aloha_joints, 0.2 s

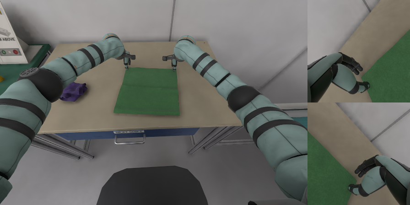R joints 66 27 -39 63 55 -84 67, 683 -148 163, -2 1 -100, 100 -8 -2, 29, tips 13 19 104, 18 60 105, 3 61 105. L joints 82 29 -69 49 76 -61 55, 708 111 163, -2 -1 -100, -99 10 2, 30, tips 13 -18 104, 18 -61 105, 3 -61 105. Torso joints 238. Base. Head -3 49. Camera 141 -4 630, 55 -3 -83, -5 -100 1
[1.425, 0.500, -1.205, 0.851, 1.321, -1.061, 0.961, 0.37, 0.013, -0.018, 0.104, 0.018, -0.061, 0.105, 0.003, -0.061, 0.105, 1.153, 0.479, -0.687, 1.105, 0.963, -1.468, 1.174, 0.36, 0.013, 0.019, 0.104, 0.018, 0.060, 0.105, 0.003, 0.061, 0.105, 0.238, 0.000, 0.000, 0.000, -0.051, 0.849]

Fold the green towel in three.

[1.410, 0.465, -1.218, 0.803, 1.271, -1.014, 0.962, 0.36, 0.013, -0.018, 0.104, 0.018, -0.060, 0.105, 0.003, -0.060, 0.105, 1.145, 0.460, -0.703, 1.064, 0.914, -1.406, 1.164, 0.37, 0.012, 0.018, 0.104, 0.018, 0.060, 0.105, 0.003, 0.061, 0.105, 0.238, 0.000, 0.000, 0.000, -0.052, 0.852]
